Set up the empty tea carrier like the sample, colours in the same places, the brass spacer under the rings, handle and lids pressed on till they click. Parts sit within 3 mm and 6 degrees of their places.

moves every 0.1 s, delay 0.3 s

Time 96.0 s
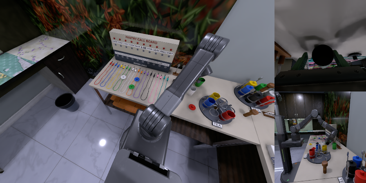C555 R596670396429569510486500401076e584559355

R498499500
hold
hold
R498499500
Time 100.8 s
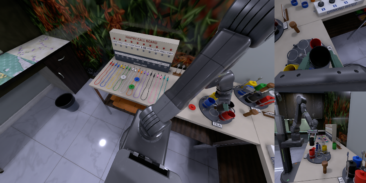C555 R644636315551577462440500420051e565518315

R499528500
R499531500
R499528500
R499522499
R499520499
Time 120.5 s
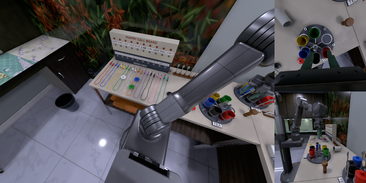C555 R667622328500600500568500427041e582528312

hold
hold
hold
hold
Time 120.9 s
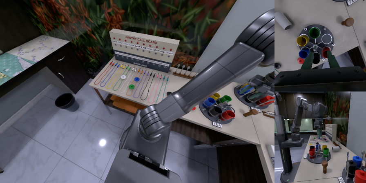C555 R667622328500600500568500427041e582528312

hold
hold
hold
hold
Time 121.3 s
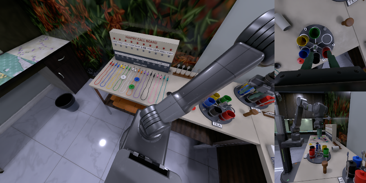C555 R667622328500600500568500427041e582528312

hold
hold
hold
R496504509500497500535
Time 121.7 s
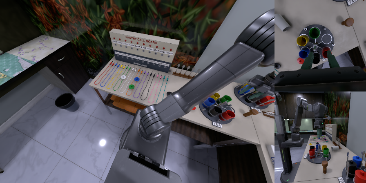C555 R667622328500600500568500427041e582528312

R493510521500494500500
R490517533500492500500
R489521541500489500500
R487523546500488500500
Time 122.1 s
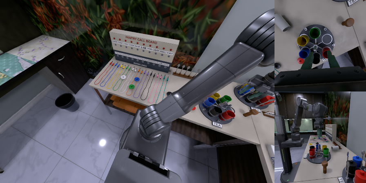C555 R666622329500600500570500428041e582528313

R487524547500488500500
R487524547501487499500
R487524547501487499500
R486523547500487500500
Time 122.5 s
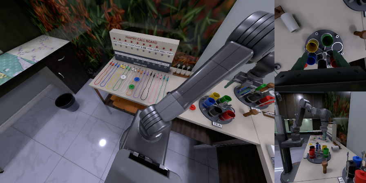C555 R662631346499600500580500440076e583532322

R487524547500487500500
R487523545501488500500
R488521541501489500500
R491515531500492500500
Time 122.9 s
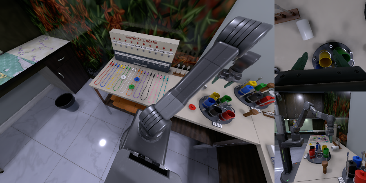C555 R657642367500600500590500456076e583539334

R494510521500495500500
R496504510
R498501502501499500500
hold
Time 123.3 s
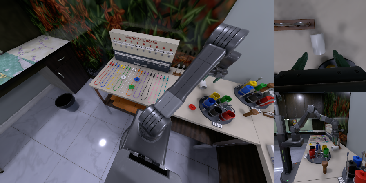C555 R653652384500600499596500471076e583547344

hold
R499507499500500499500
R499516498
R499524499
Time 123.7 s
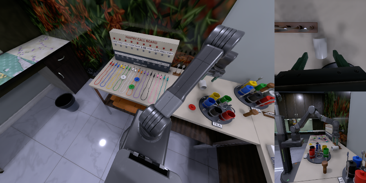C555 R652653387499600500596501474076e583548346

R499526499
R499526499
R499524499
R499518499
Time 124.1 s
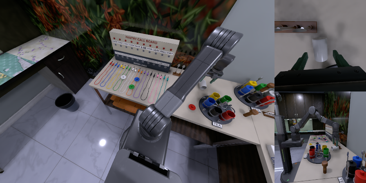C555 R652659387500600500596500474076e584551347

R499511500
R499505500
hold
hold
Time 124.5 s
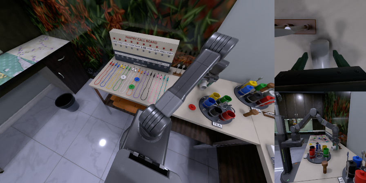C555 R652670386500600500596500474076e587556349

R499498499500500500465
hold
hold
R499499500
hold
